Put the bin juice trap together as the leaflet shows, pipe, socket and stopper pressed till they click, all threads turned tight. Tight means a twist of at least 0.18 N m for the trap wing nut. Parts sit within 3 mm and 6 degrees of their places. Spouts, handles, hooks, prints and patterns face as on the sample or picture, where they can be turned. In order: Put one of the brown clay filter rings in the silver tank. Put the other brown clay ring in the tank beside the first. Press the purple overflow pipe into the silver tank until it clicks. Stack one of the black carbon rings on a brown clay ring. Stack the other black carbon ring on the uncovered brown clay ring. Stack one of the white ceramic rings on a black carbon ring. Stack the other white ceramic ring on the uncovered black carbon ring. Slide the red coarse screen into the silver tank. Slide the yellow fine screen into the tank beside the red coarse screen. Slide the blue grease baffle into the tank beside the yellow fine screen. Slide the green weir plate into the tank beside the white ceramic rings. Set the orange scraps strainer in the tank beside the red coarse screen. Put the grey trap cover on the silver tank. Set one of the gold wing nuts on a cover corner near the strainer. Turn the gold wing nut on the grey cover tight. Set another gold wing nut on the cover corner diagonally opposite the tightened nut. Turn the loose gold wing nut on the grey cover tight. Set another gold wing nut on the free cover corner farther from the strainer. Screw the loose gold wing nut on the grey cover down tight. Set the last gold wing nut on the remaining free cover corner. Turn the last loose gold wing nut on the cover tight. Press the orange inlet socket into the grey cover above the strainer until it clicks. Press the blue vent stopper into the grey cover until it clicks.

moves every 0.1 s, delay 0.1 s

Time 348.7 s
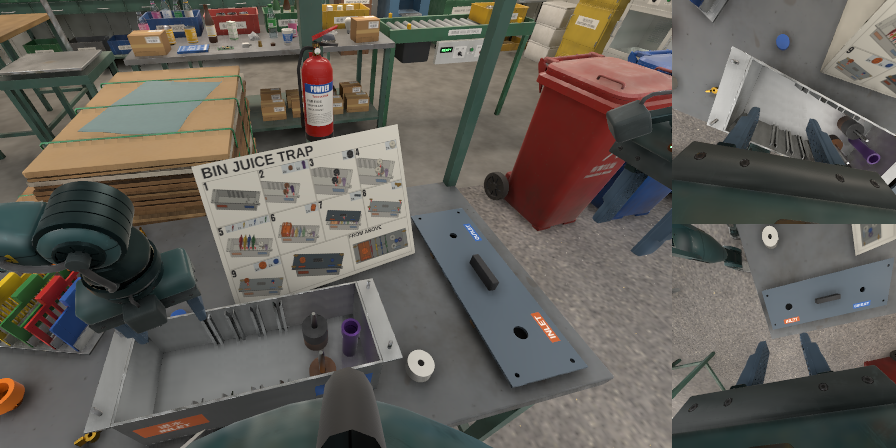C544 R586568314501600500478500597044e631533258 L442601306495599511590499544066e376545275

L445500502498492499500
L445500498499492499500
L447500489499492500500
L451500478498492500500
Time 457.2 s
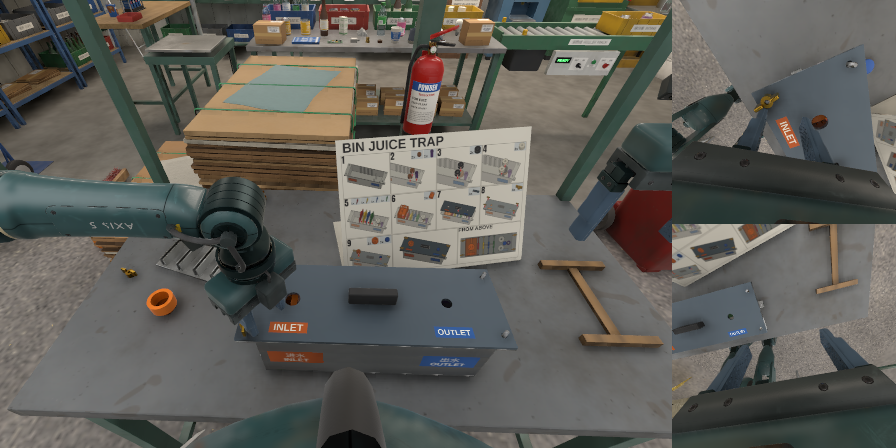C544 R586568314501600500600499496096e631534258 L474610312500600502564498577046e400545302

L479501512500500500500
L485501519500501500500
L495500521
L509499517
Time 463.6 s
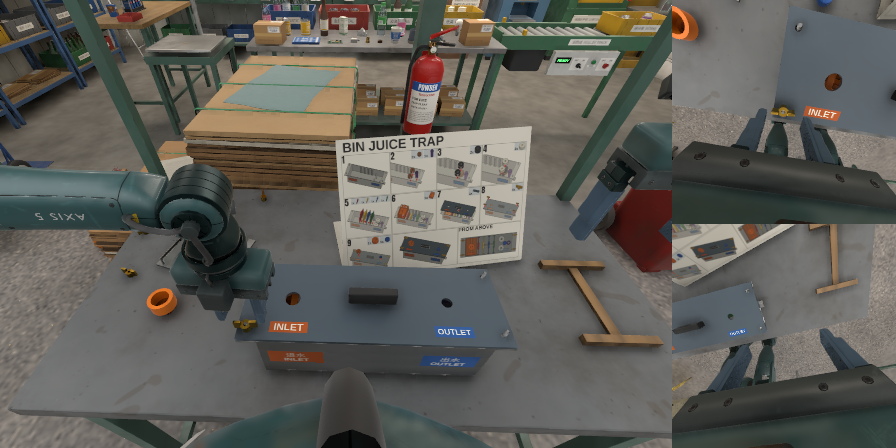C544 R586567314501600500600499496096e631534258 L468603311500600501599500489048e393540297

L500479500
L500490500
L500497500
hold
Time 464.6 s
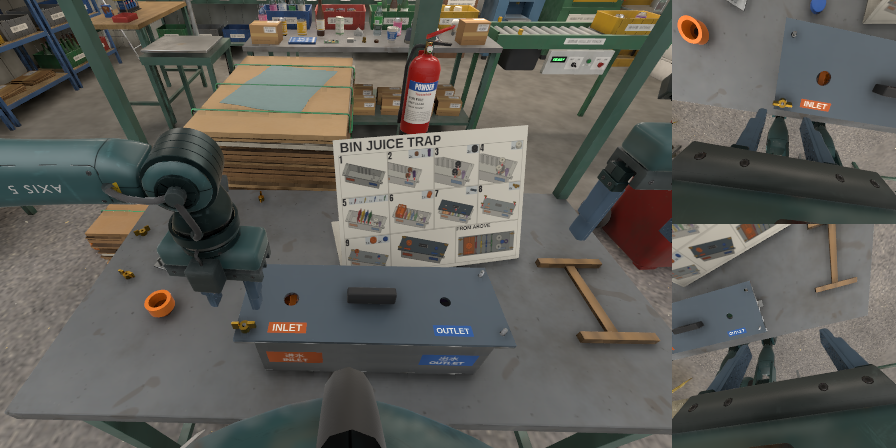C544 R586567314501600500600499496096e631534258 L468595311500600501599500489048e393535296

B498511459
B497513452
B496515444
B496517437
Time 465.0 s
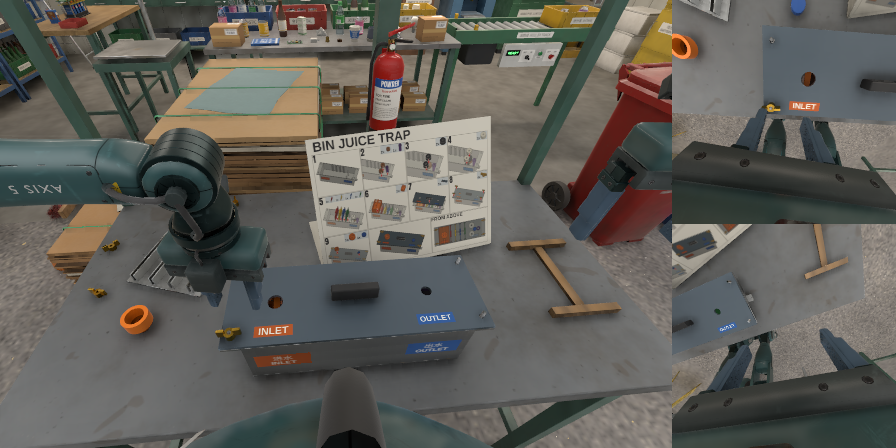C544 R586567314501600500600499496096e631534258 L468595311500600501599500489048e393536296

B496519432
B496520427
B496521424
B496521422
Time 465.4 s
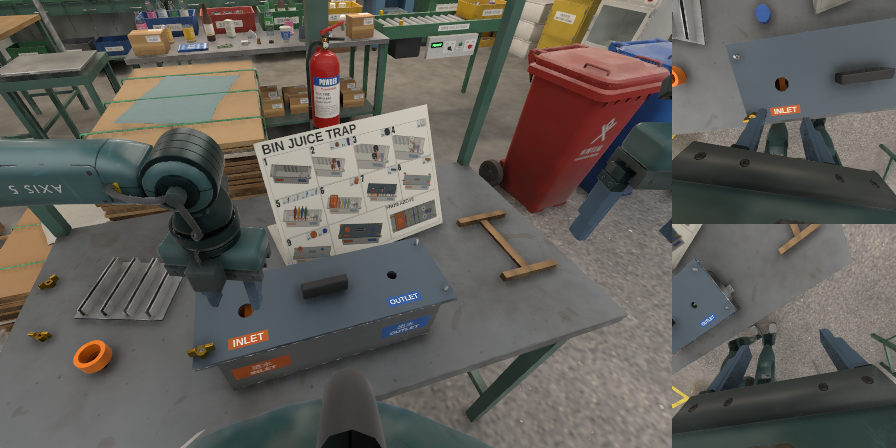C544 R586567314501600500600499496096e631534258 L468595311500600501599500489048e393536296

B495522420
B495522420
B496522420
B496521421
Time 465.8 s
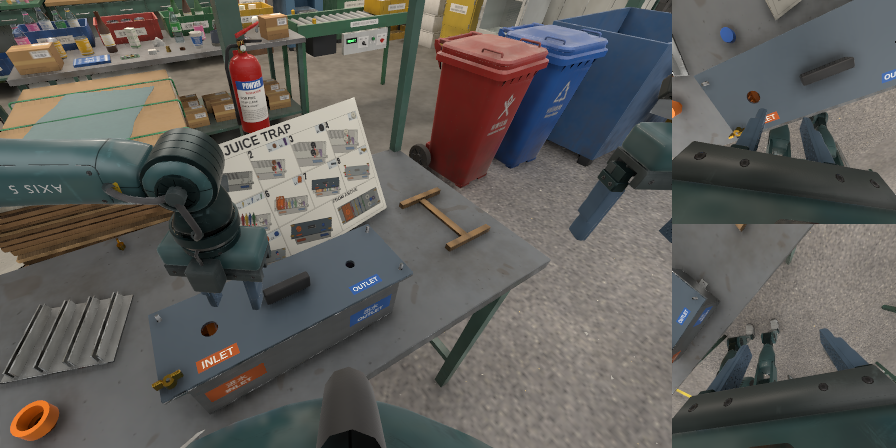C544 R586567314501600500600499496096e631534258 L468595311500600501599500489048e393536297

B496520425
B496519430
B496518436
B496516441
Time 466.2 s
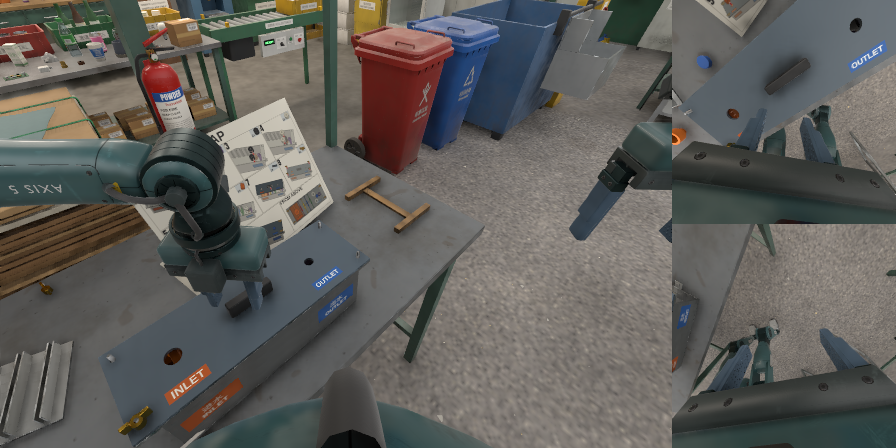C544 R586567314501600500600499496096e631534254 L468595311500600501599500489048e394536299

B497514448
B498511456
B498509464
B498507473
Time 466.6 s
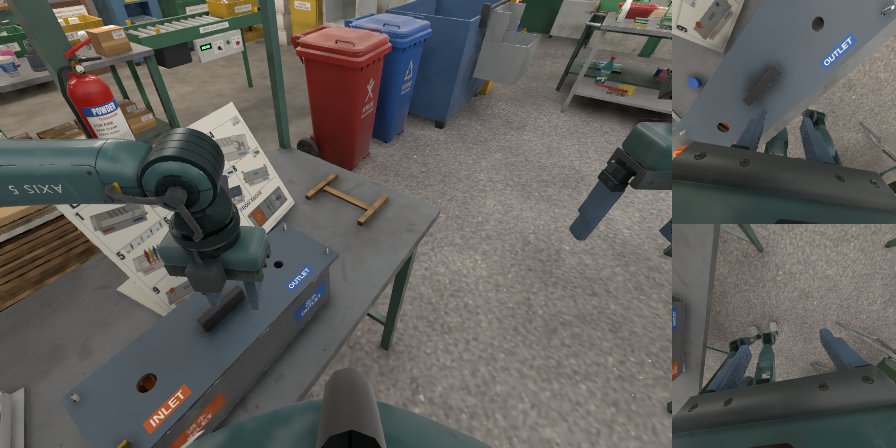C544 R586567314501600500600499496096e631534258 L468595311500600501599500489048e393536297

B498505483
B499503492
hold
hold
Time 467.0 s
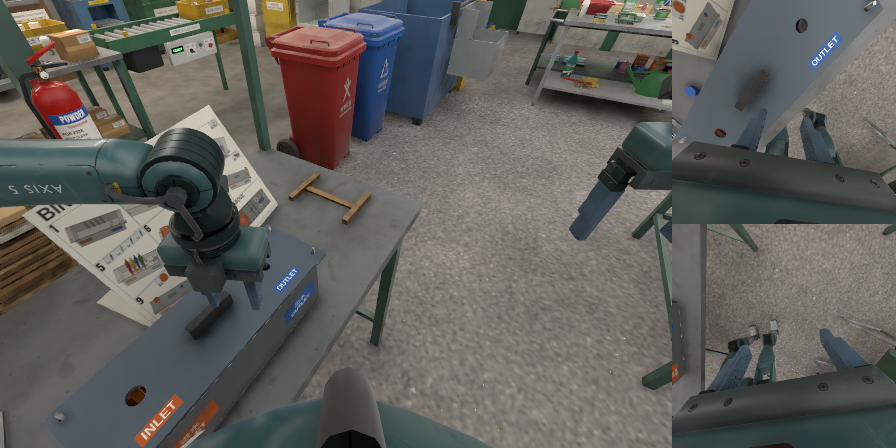C544 R586567314501600500600499496096e631534258 L468595311500600501599500489048e393536297

hold
hold
hold
L487500497500496500506
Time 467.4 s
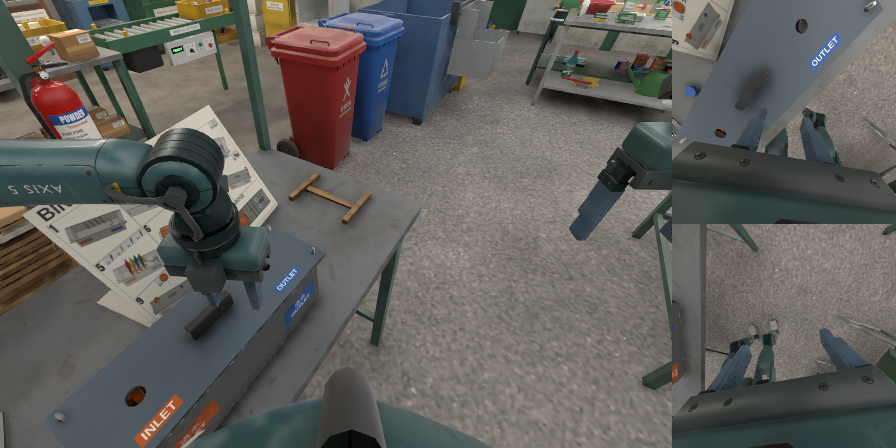C544 R586567314501600500600499496096e631534258 L468595311500600501599500489048e393536297

L473500494500491500500
L460500492500487500500
L451500490500484500500
L448500489500483500500
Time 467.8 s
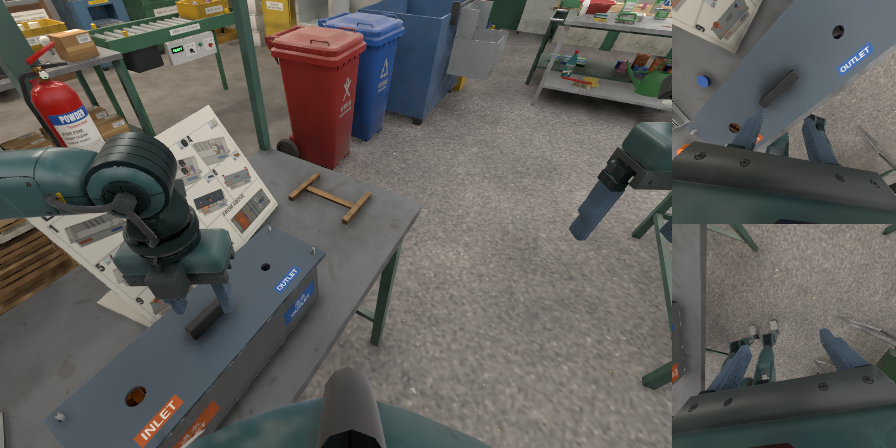C544 R586567314501600500600499496096e631534258 L457595309500600501600500501054e384536288

L448500489500483500500
L448500489500483501500
L448500489500484501500
L448500487499483500500
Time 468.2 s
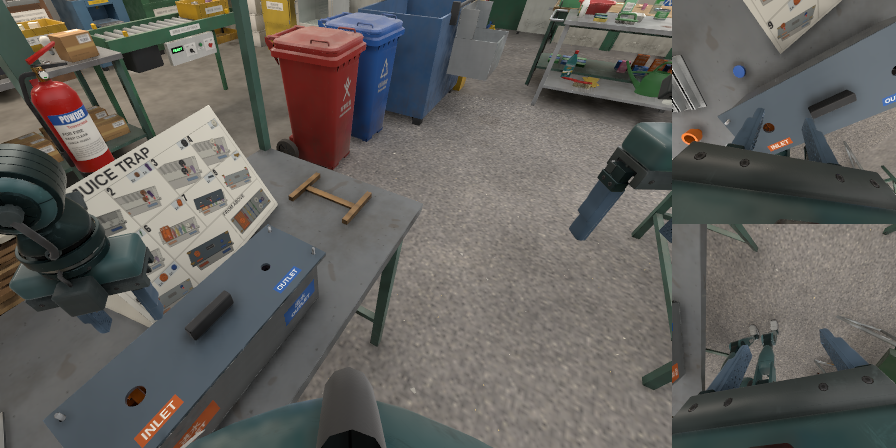C544 R586567314501600500600499496096e631534258 L431595304500600502596499530054e370538263

L449500485499483500500
L451500481500483501500
L453500477500483501500e502507442
L456500471500482501500e507509443
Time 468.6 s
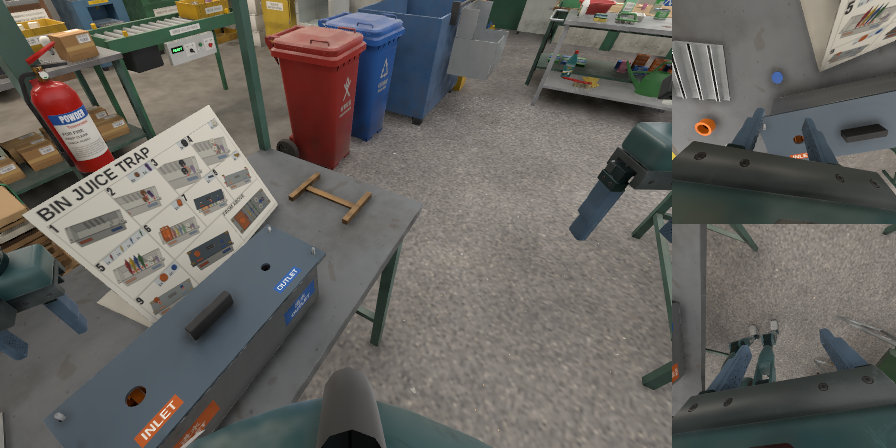C544 R586567314501600500600499496096e631534258 L409595297500600502585499553054e366540237

L459500467500482500500e511507441
L461500464500483500500e516505443
L462500463500483501500e520505447
L463499463500483501500e523506452
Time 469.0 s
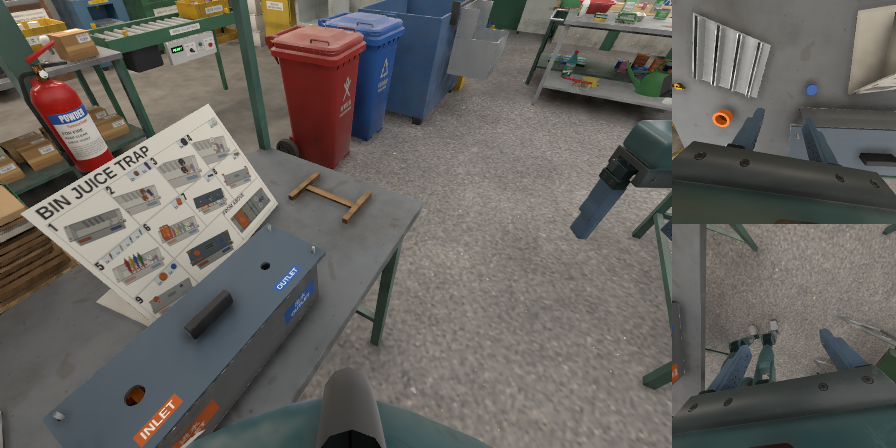C544 R586567314501600500600499496096e631534258 L391595283500600502568498573054e370543212

L463500462499483500500e524505457
L462502463499483500500e523502464
L461504463499483501500e522501470
L461507466500484501500e520503476
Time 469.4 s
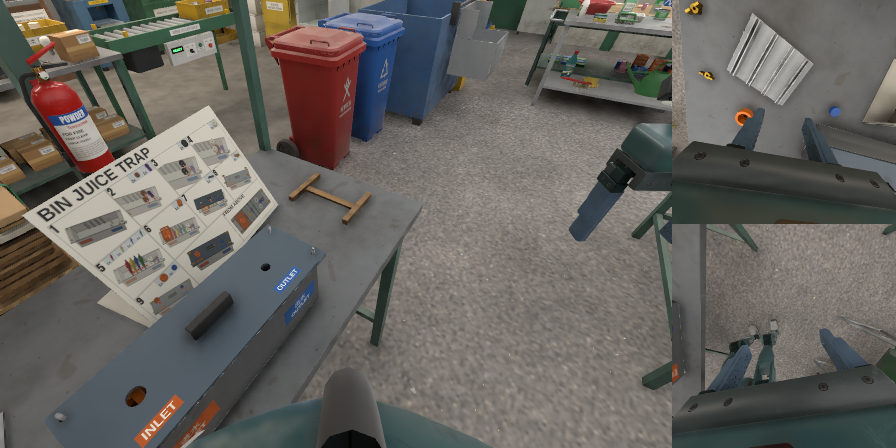C544 R586567314501600500600499496096e631534258 L374596267500600502546498589054e381545192

L460512468500484500500e515503484
L460518471500484500500e510502490
L460522475500485501500e506503494
L460525477500485501500e501505500
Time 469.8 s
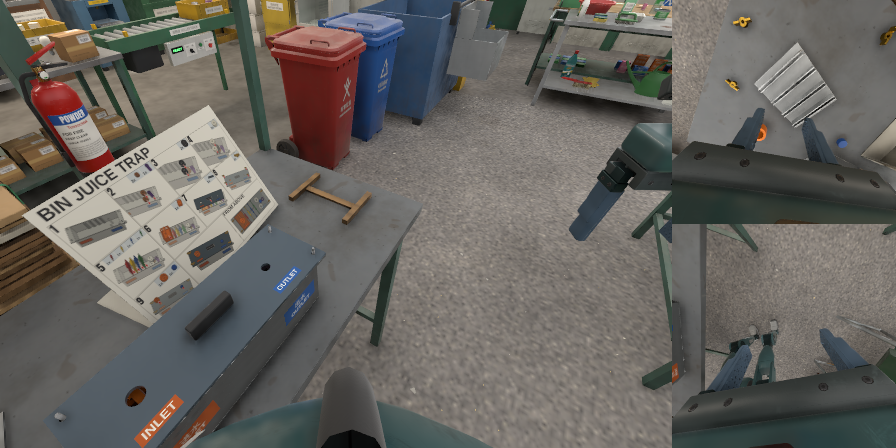C544 R586568314501600500600499496096e631534258 L356603254500600502524498597054e388547184

L460527478499486500500e497507504
L460528479499486500500e495510507
L460528479500486501500
L460528479500486501500
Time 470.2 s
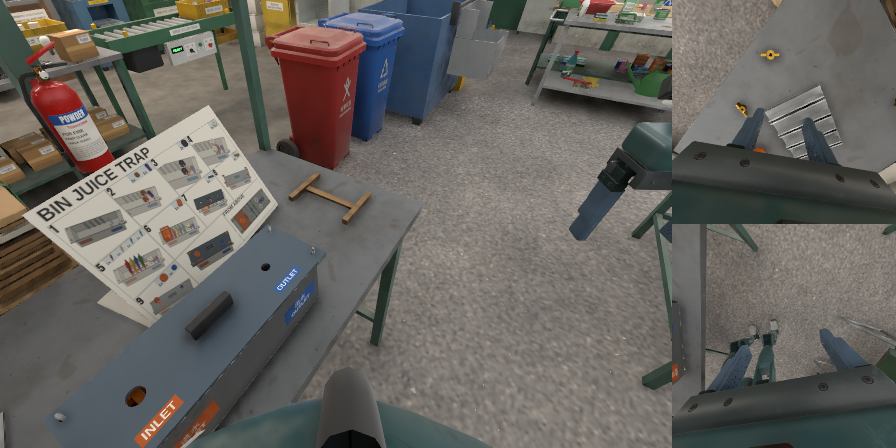C544 R586567314501600500600499496096e631534258 L338615245500600501502499600054e387550185

L462526481500486501500
L469521485500489501500
L478515490500492501500e494509510
L488507495
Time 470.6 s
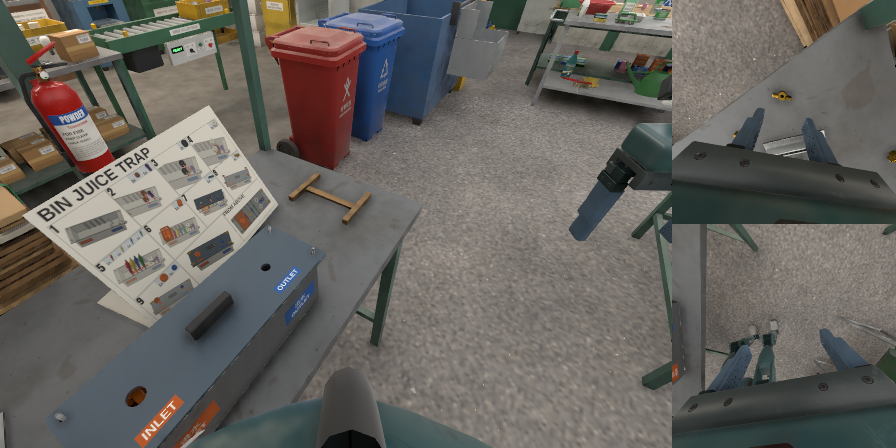C544 R586568314501600500600499496096e631534258 L323625237500600501483499599054e383553191

hold
hold
hold
hold
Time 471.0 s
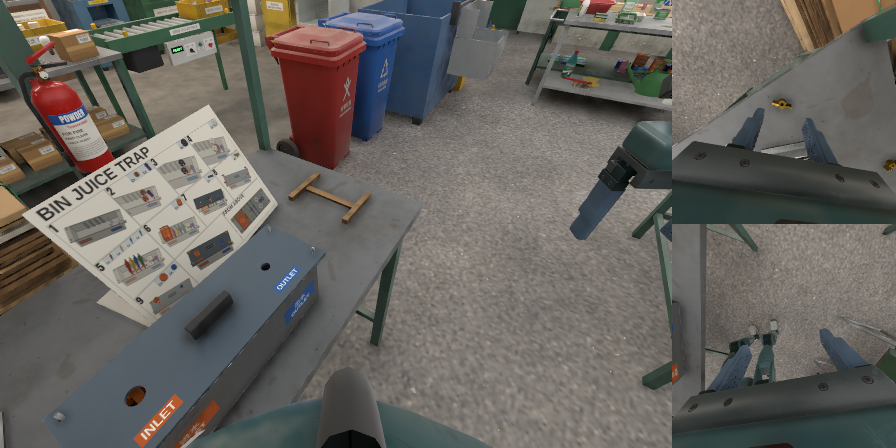C544 R586567314501600500600499496096e631534258 L321626236499600501481499598054e382554192

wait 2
L501511499
L502523499500501500500
L502531499
L502532499500501500500e499516507
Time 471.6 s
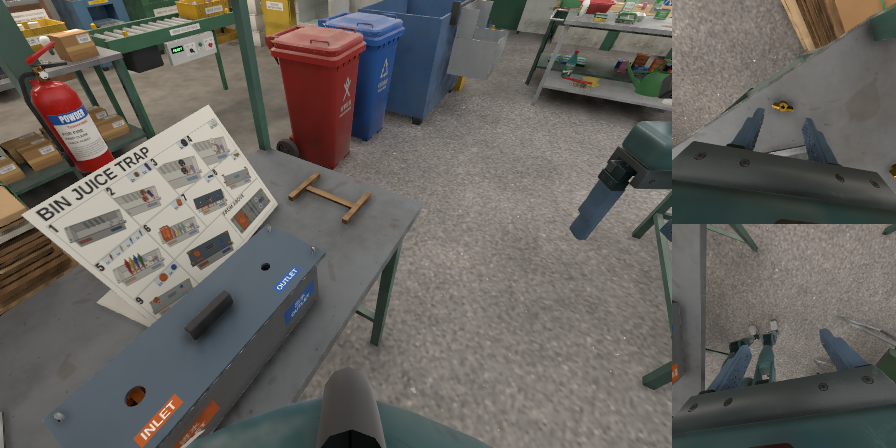C544 R586567314501600500600499496096e631534258 L322631236499600501482499598054e382556193

L501526500
L500517500
L500508500
hold
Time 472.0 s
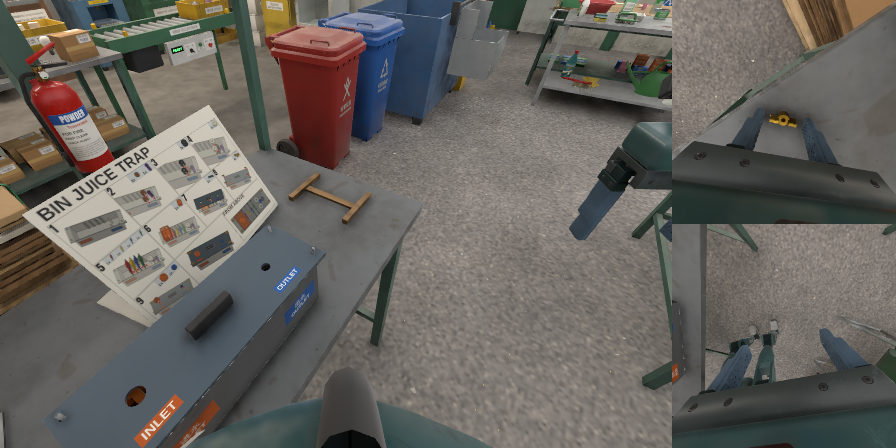C544 R586567314501600500600499496096e631534258 L322642236499600501483499598054e382561195

hold
L500499500500500500471
hold
hold
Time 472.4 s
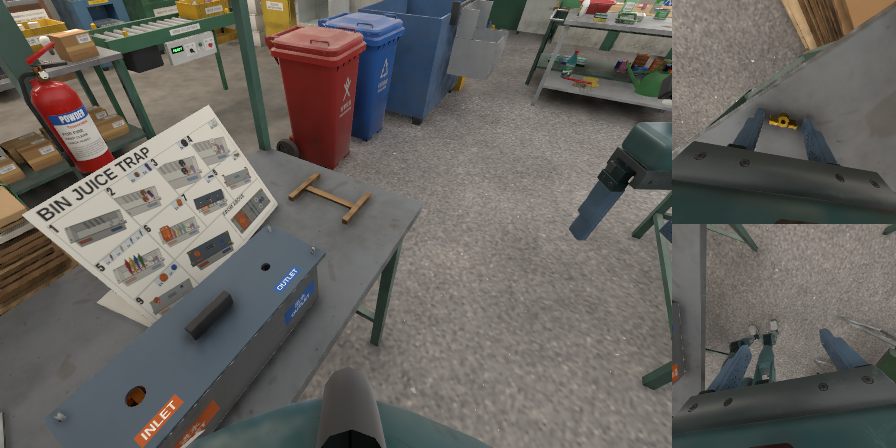C544 R586567314501600500600499496096e631534258 L322642236499600501483499598047e382561196

hold
hold
hold
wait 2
L504487503500501500500
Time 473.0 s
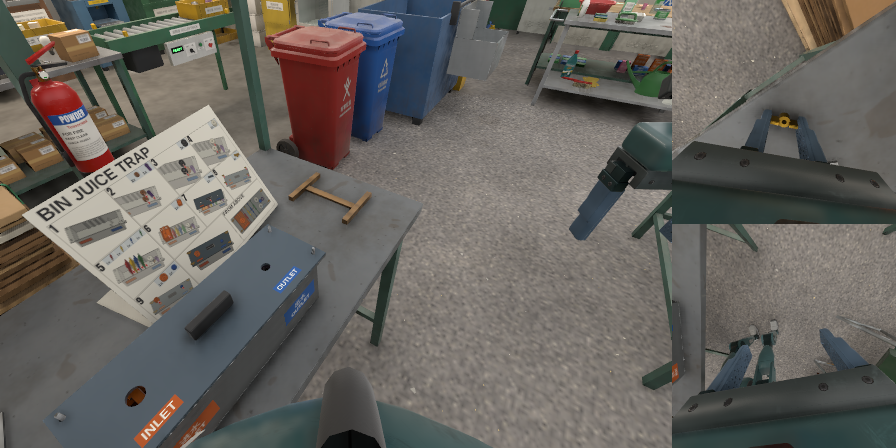C544 R586567314501600500600499496096e631534258 L322642236499600501483499598035e382561196

L509473508
L518467516500502500500e505487488
L527467525500503499500e506490489
L531468529500503499500
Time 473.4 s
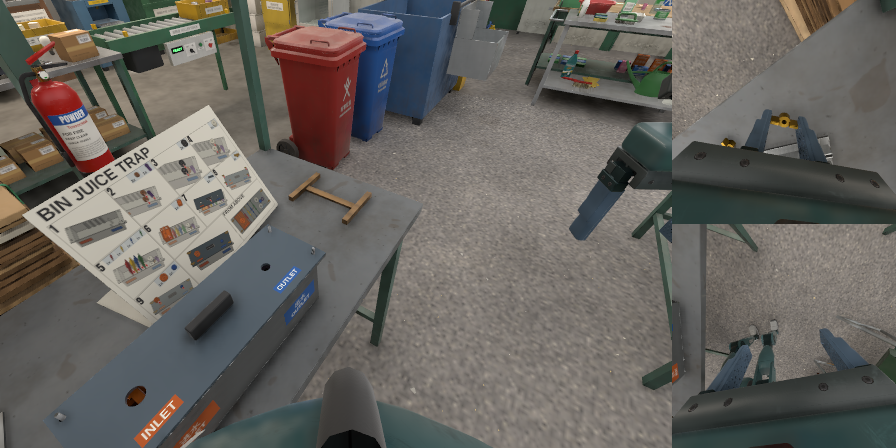C544 R586567314501600500600499496096e631534258 L328631241499600501485499599035e383557192

L532469530500503499500
L532469529500503499500
L533468530501503500500e499494500
L533468530501503500500e497496503
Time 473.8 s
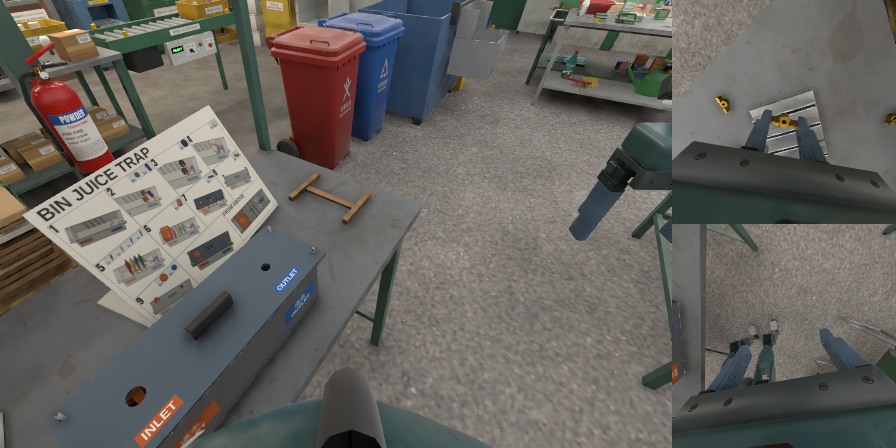C544 R586567314501600500600499496096e631534258 L342617254499600501490499599035e384551189

L532469529500503499500e494495506
L531470529500503499500e491496511
L532471531500503500500e489497514
L534474532500503500500e486496520
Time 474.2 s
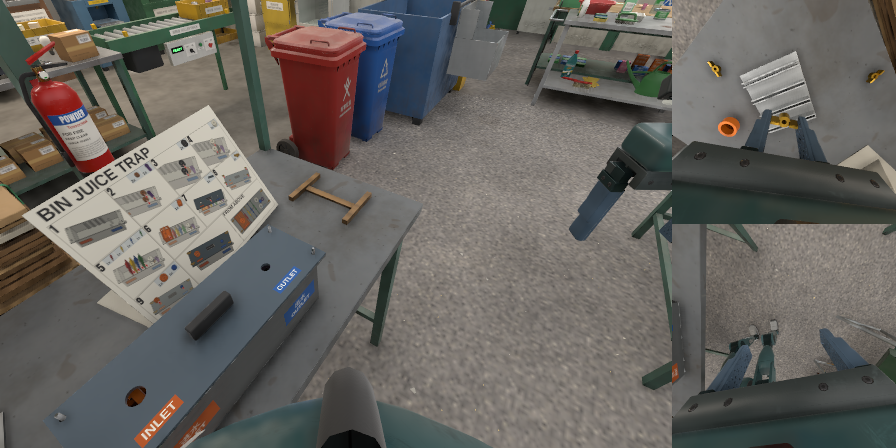C544 R586567314501600500600499496096e631534258 L357603266499600502494498600035e382550192

L536478533500503499500e485497522
L537484535500503499500e483497528
L538489536500504500500e482496533
L538494536500504500500
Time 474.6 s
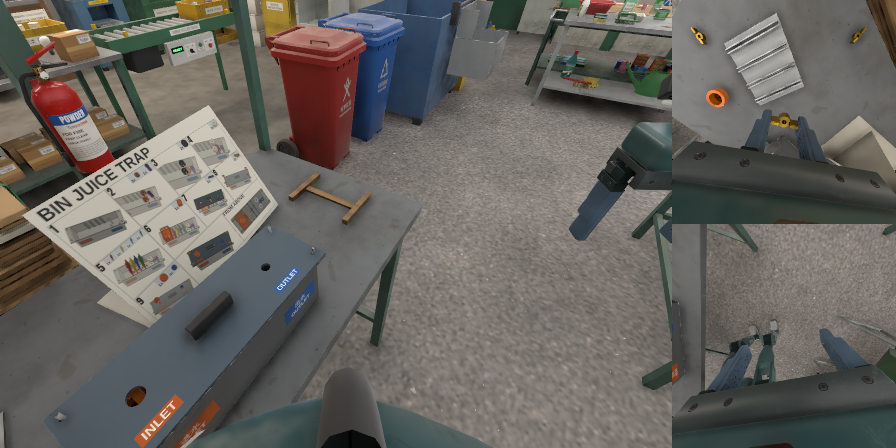C544 R586567314501600500600499496096e631534258 L373594280500600501499499600035e375548202

L539498537501504499500
L539500536501504499500
L540500536500504500500
L540500537500503500500
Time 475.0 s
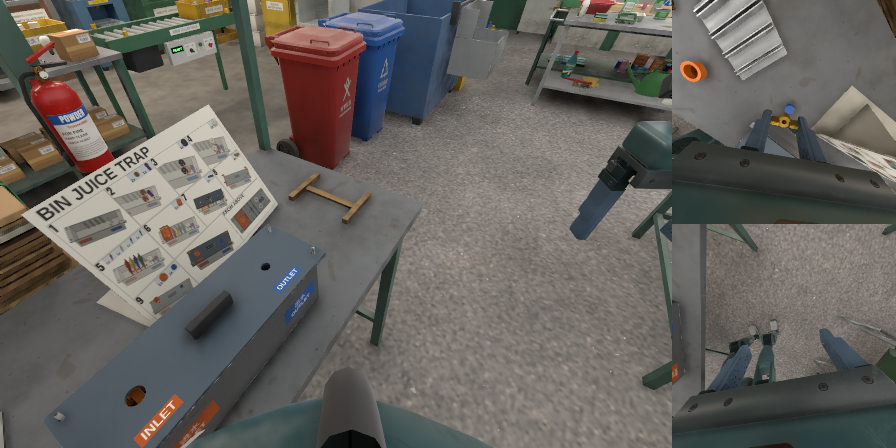C544 R586567314501600500600499496096e631534258 L391593296500600502505498600035e368544220

L539500537500503500500
L539500537501504500500
L539500536501504499500
L540500536500504499500e510489554
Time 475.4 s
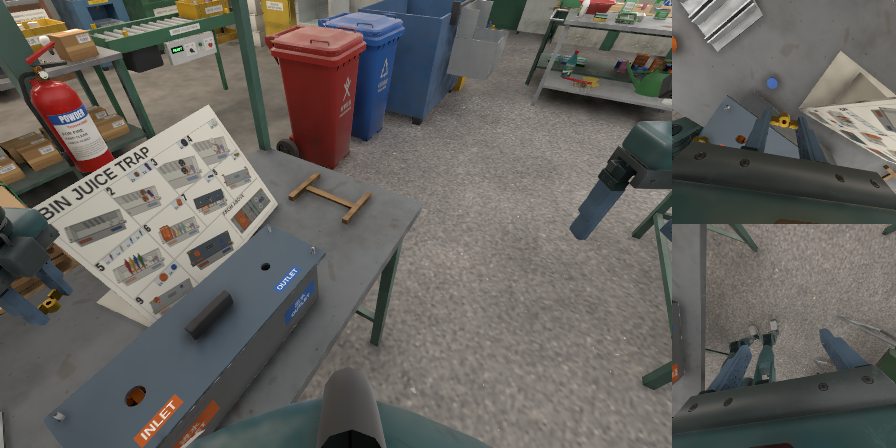C544 R586567314501600500600499496096e631534258 L408593311499600501511499599035e366540244

L540501537500504500500e514489556
L539502537501504500500e520490555
L539505536501503500500
L539506536501503500500
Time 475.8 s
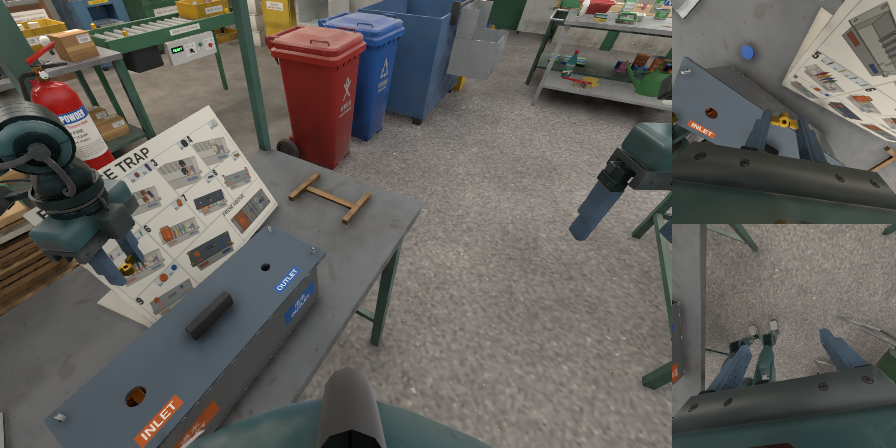C544 R586568314501600500600499496096e631534258 L426594327500600501516499599035e372536269

L539507536500504500500
L539508536500504499500
L539509536501504499500
L538509536501504500500
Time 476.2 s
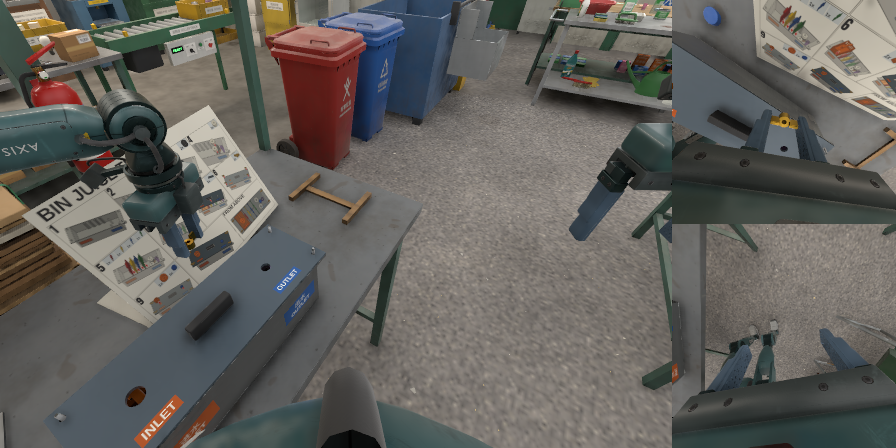C544 R586568314501600500600499496096e631534258 L444597342500600501521499598035e385535289

L538509536501504500500
L538509536501504500500
L537509535501503500500
L531507529501503500500
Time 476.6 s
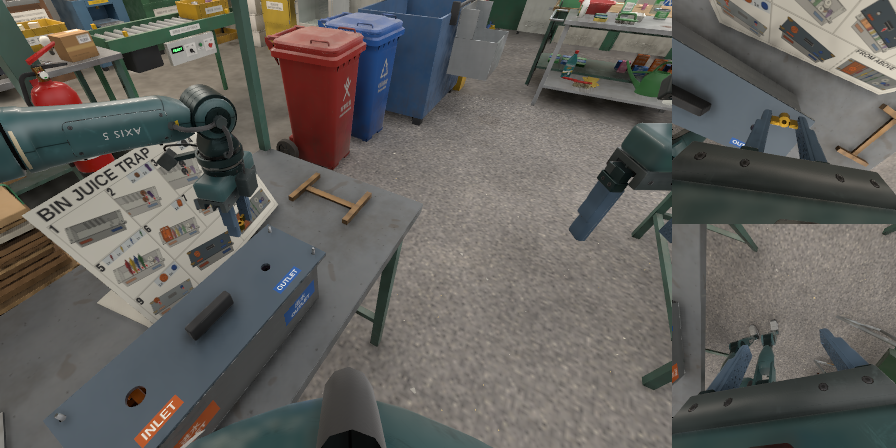C544 R586568314501600500600499496096e631534258 L461601358500600501527499596035e403537304

L521506521
L510503512
hold
hold
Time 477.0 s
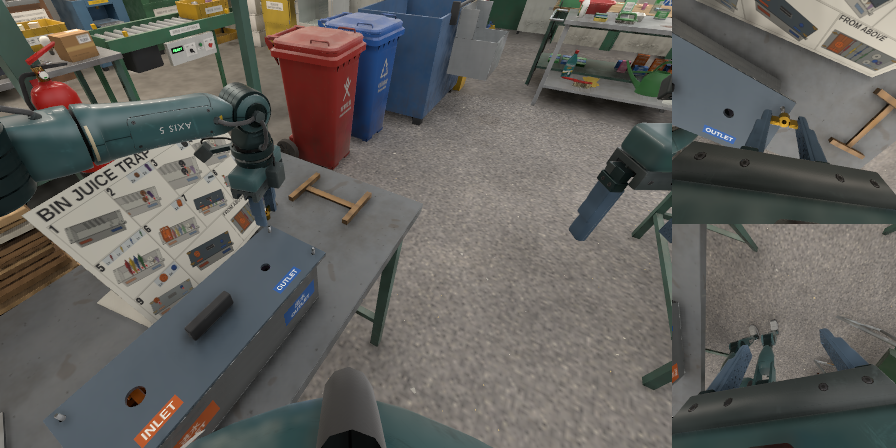C544 R586568314501600500600499496096e631534258 L469603365500600502529498596035e416540310

hold
hold
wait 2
L501506499499501500500
L502512498e503501502
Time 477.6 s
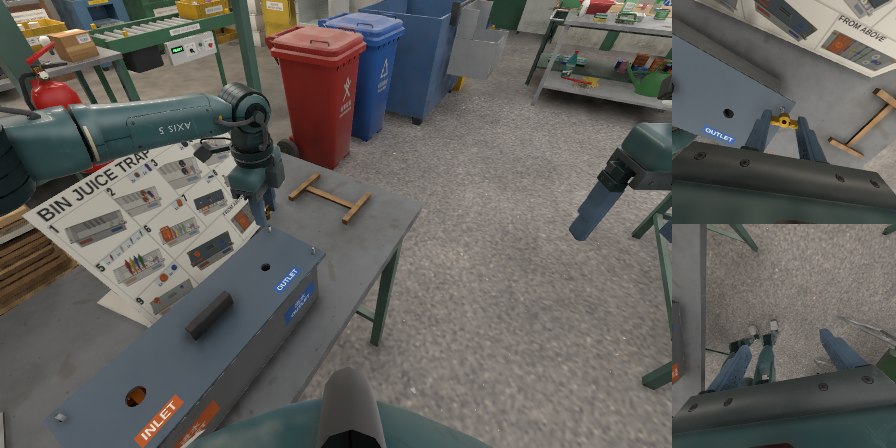C544 R586568314501600500600499496096e631534258 L469603365500600502529498596035e416540310

L502513498e502501501
L501510499e501503500
L500508499e500505500
L500507500
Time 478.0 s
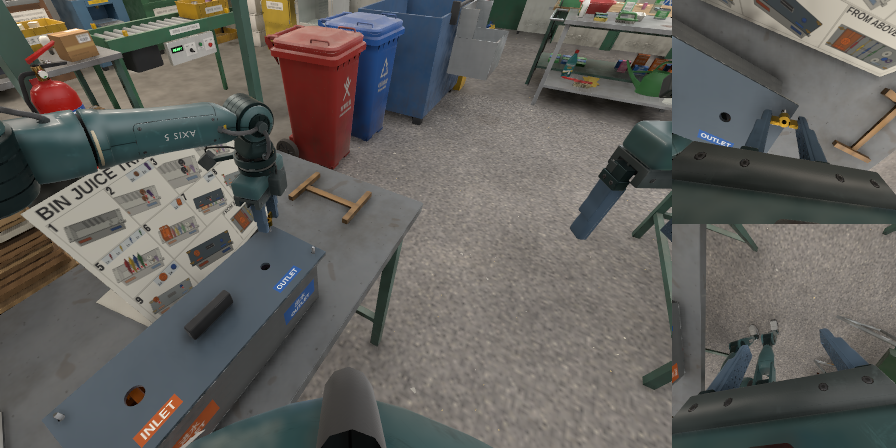C544 R586567314501600500600499496096e631534258 L470608364500600501530499595035e417541311

L500505500
L500502500
hold
hold
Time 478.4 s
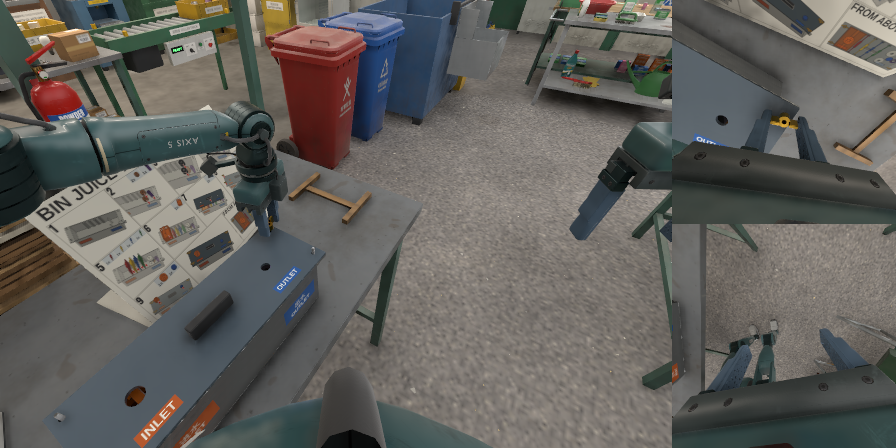C544 R586567314501600500600499496096e631534258 L470610365500600501530499595035e417542311

L500503500
L500506500500503500500
L500505500500519500500
L500503499500537500500
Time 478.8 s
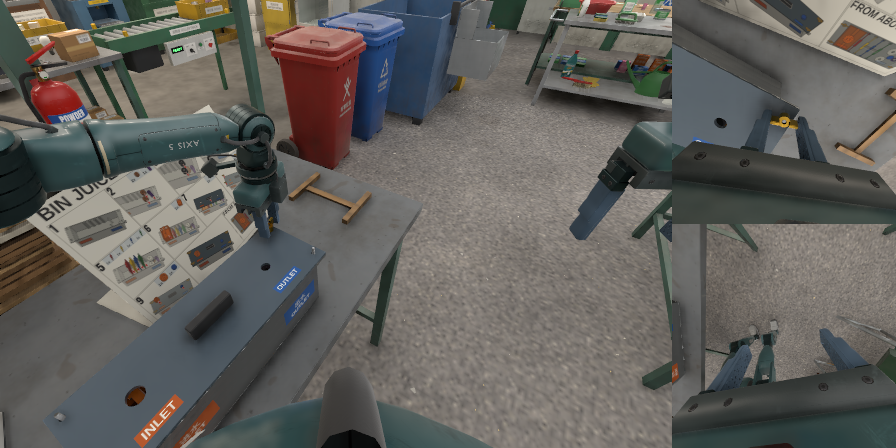C544 R586567314501600500600499496096e631534258 L470611365500600502535498594035e417542311

L500503499500545500500
L500503499500543500511
L500503500500527500500
L500502500500511500500
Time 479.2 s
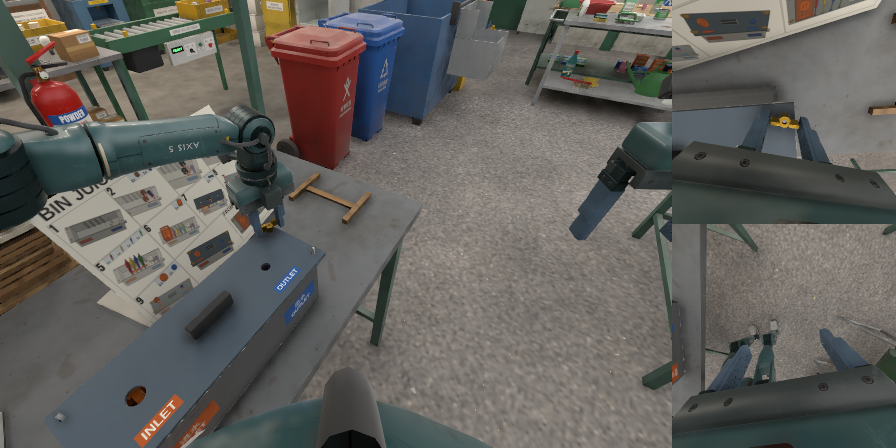C544 R586567314501600500600499496096e631534258 L470612364500600502582499558044e417543311

hold
L499499501
L495494507
L492491510
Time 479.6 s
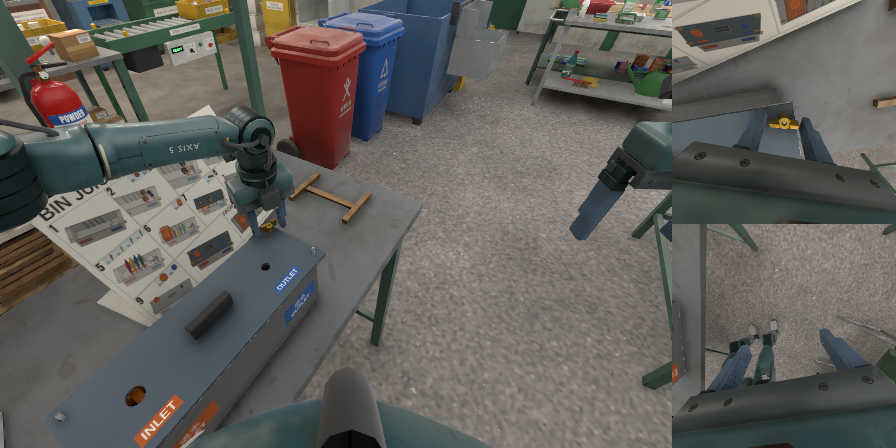C544 R586567314501600500600499496096e631534258 L469611365500600502584499554046e417543311

L488493504
L487497495500499500500
L498499488500497500500
L506499481499495501500
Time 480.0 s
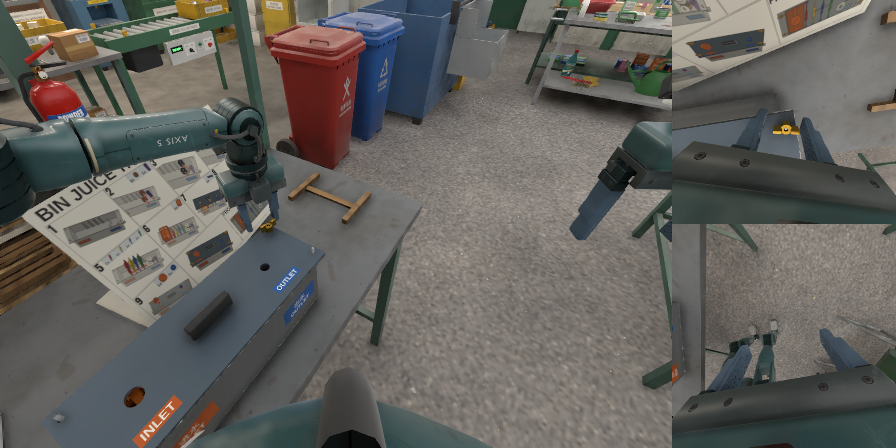C544 R586567314501600500600499496096e631534258 L466609366501600503583498555047e414542309

L506499475498494501500
L502499476499493501500
L496501482500493500500
L488501488499493500500
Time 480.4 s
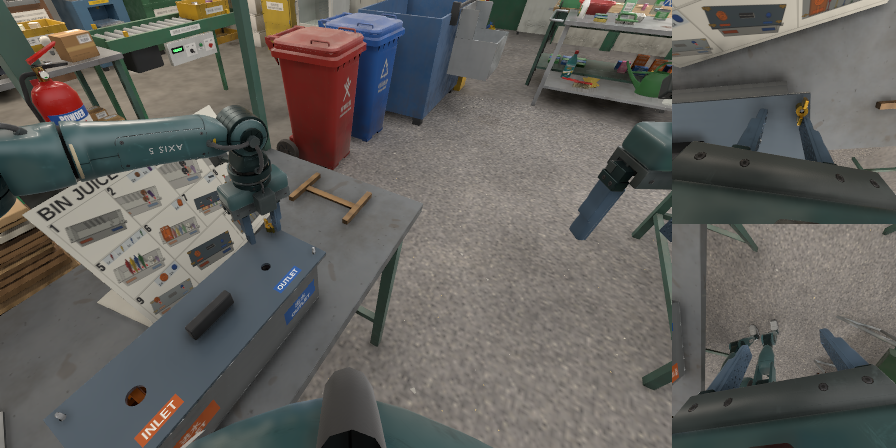C544 R586567314501600500600499496096e631534258 L468609357500600502578499563046e411541308

L481501497499493500500
L480500507500493500500
L486501516500493501500
L493501520500493501500
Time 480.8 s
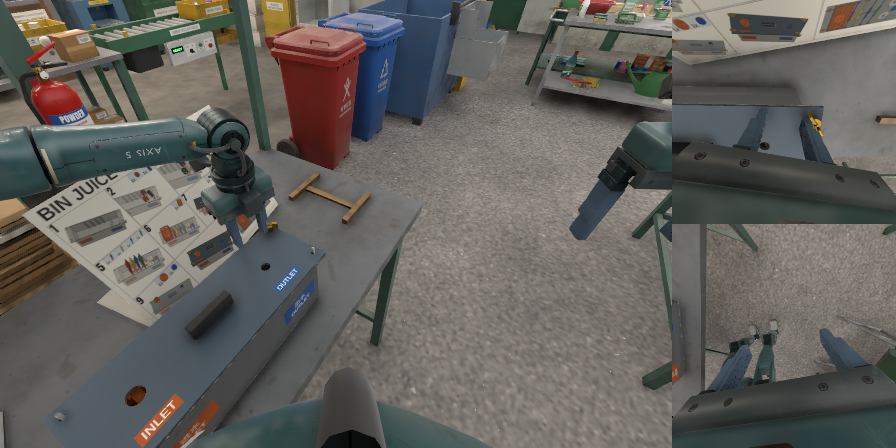C544 R586567314501600500600499496096e631534258 L461609358500600502571499570046e406541306

L505500516500493500500
L515500511500493500500
L521500502500493500500
L524501493500493500500e510497504
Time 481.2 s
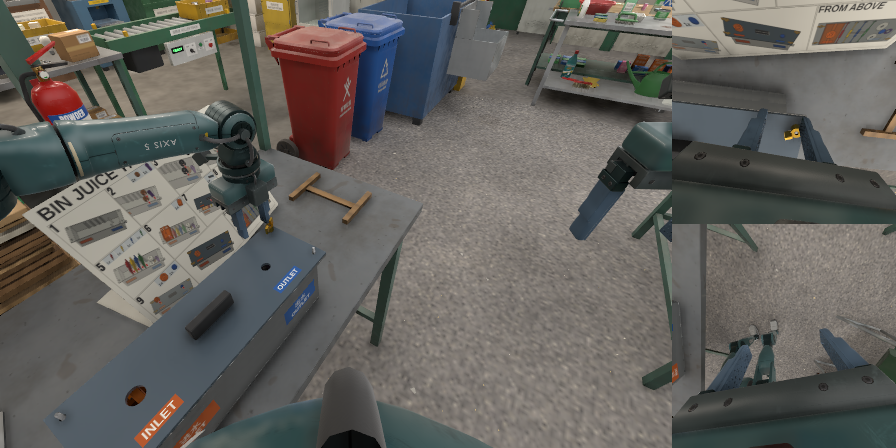C544 R586567314501600500600499496096e631534258 L463609363499600501564499577046e411542308

L521501483500494499500e502496501
L514500479500494499500
L501500481500494500500
L490500485500494500500
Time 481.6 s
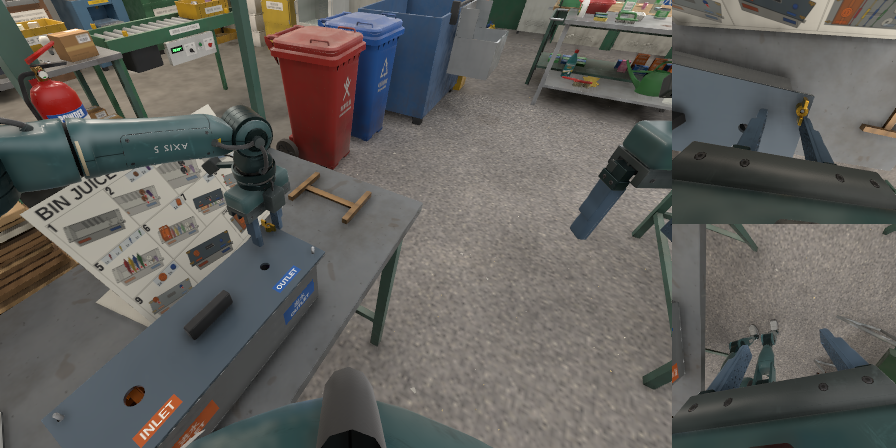C544 R586567314501600500600499496096e631534258 L470609357500600502555499584046e413540309

L482500493499493500500
L479500503499493500500
L483501511500493500500
L489501517500493500500
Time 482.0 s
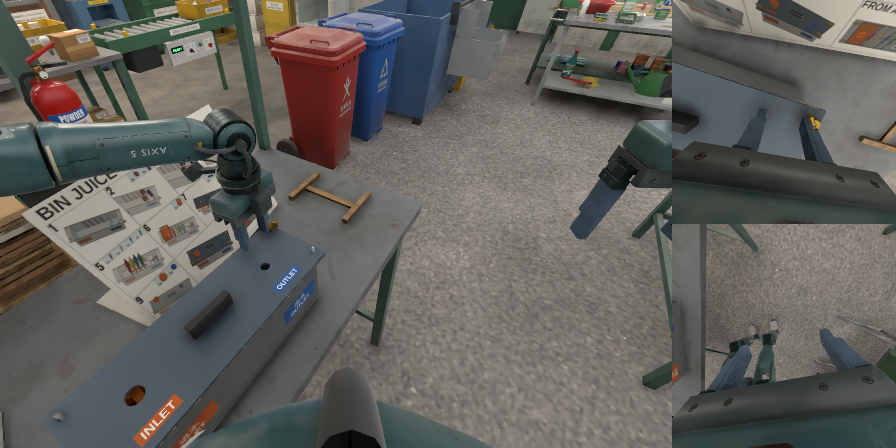C544 R586567314501600500600499496096e631534258 L463609356500600501547499588046e407540306

L502501517500493500500
L512500513500493500500
L520500507501493500500
L526500499500494500500
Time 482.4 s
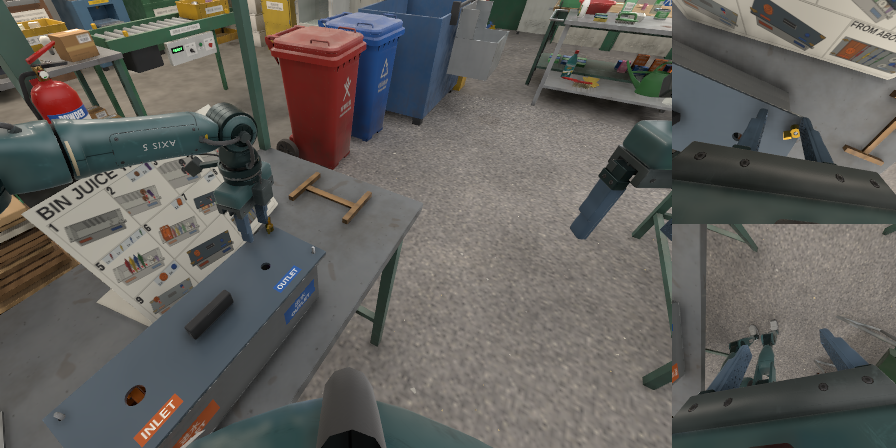C544 R586567314501600500600499496096e631534258 L463609362500600501538499593045e411541308

L524500489500494500500
L518500483500494500500
L505500482500493500500
L493500483500493499500
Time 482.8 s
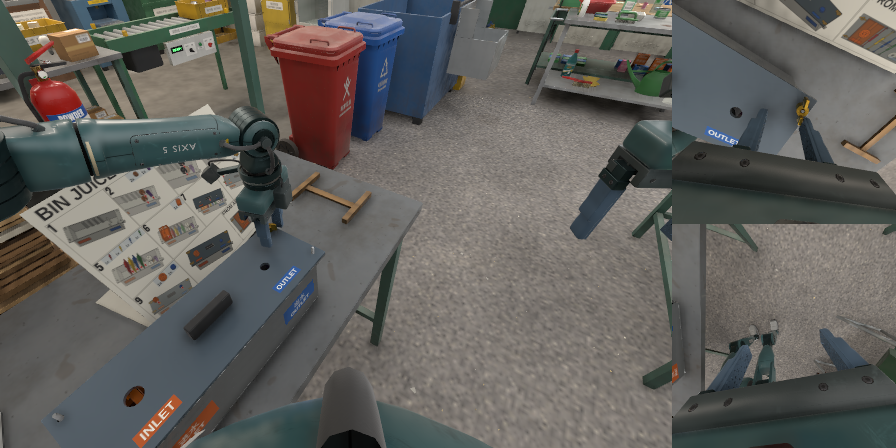C544 R586567314501600500600499496096e631534258 L472609357499600502527498596046e415541310

L484500489500493499500
L479500497499493500500
L480500507499493500500
L486500514500493500500
